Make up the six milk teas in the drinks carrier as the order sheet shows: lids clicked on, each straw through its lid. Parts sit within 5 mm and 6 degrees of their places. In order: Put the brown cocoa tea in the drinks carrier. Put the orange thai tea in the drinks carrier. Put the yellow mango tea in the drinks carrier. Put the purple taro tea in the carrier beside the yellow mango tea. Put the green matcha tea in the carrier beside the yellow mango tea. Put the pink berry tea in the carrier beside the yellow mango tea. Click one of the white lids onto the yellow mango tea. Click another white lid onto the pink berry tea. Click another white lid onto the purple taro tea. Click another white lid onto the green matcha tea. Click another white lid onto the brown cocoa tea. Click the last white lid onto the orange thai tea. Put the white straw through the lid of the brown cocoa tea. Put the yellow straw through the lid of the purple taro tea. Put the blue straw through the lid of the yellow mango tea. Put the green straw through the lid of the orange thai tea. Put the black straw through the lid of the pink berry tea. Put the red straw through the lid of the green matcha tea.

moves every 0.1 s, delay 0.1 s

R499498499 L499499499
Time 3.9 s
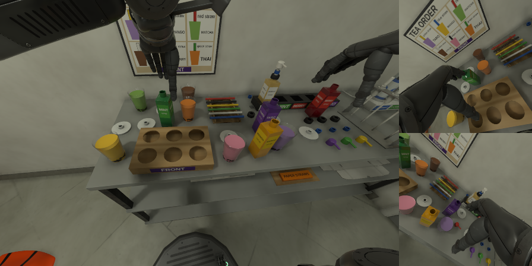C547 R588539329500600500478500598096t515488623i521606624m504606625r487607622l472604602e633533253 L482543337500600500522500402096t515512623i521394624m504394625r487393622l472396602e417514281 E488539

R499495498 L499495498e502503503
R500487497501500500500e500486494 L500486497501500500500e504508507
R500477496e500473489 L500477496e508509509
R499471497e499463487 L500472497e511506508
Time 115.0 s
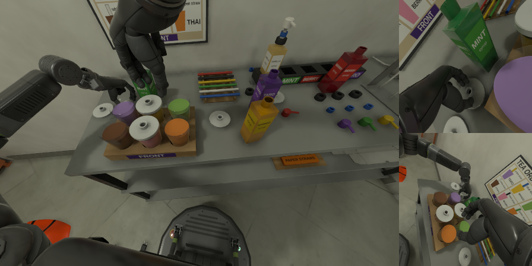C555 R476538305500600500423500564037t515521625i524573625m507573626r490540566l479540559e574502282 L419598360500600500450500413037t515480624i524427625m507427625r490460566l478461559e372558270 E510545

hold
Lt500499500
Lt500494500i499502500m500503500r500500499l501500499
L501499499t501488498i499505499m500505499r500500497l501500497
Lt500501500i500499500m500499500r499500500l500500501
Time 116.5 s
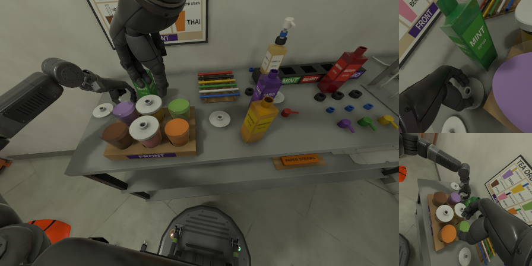C555 R476538305500600500423500564037t515521625i524573625m507573626r490540566l479540559e573502282 L419599360500600500450500413034t515478625i524429625m507429625r490460566l479461560e372558270 E510545

Lt500494500i500504501m500504501
Lt500494499m500505500
Lt500494499i500505500m500506499
Lt500495500i500507500m500501500
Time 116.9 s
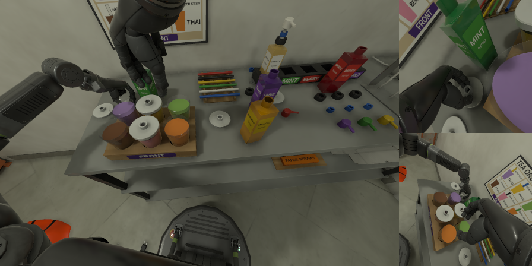C555 R476538306500600500423500564037t515521625i524573625m507573626r490540566l479540559e573502282 L419599360500600500450500413022t515472624i524434626m507434626r490460566l479461560e372558270 E510545

Lt500499500
Lt500502500i500506500
Lt500494498i499504498m500504498
Lt501486496i499505497m499507497r500500497l500500497
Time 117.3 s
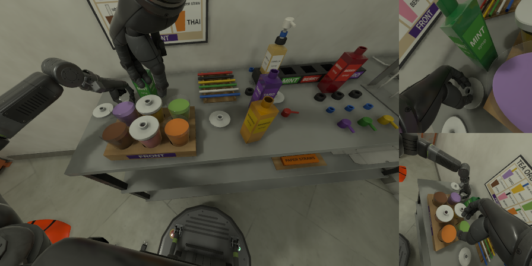C555 R476538305500600500423500564037t515521625i524573625m507573626r490540566l479540559e573502282 L419599360500600500450500413020t515472625i524438626m507435626r490460566l479461560e372558270 E510545

Lt502480494i499506497m499509497l501500497
L500494499t502483495i499507498r500500497
L501484499r500500497l501499498
L501469499i498508498l500500498
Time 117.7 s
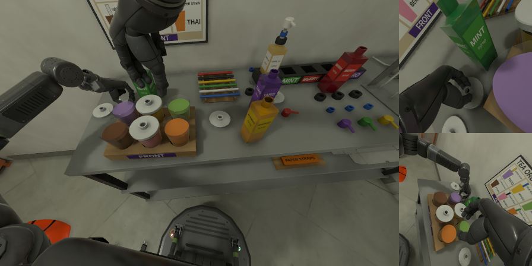C555 R476538305500600500423500564037t515521625i524573625m507573626r490540566l479540559e573502282 L418598360500600500450500413016t515469624i524438625m506437625r490460563l479461557e372558270 E510545

L500454497r500500497l500500498e501490504
L500446493r500500497l500500498e501486505
L501444487
L506449478r499499497l500499498
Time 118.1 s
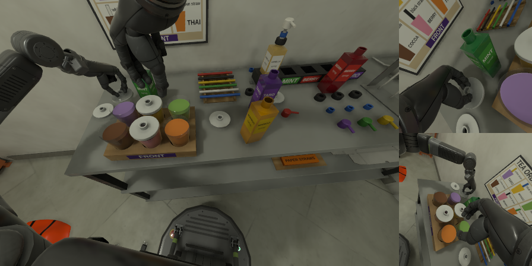C555 R476538305500600500423500564037t515521625i524573625m507573626r490540566l479540559e574502282 L418580358500600500450500413016t515469624i523438625m506437625r491460559l479460554e372555271 E510545

L510455470
L517464462
L525475457r500499499l500499499
L529487458
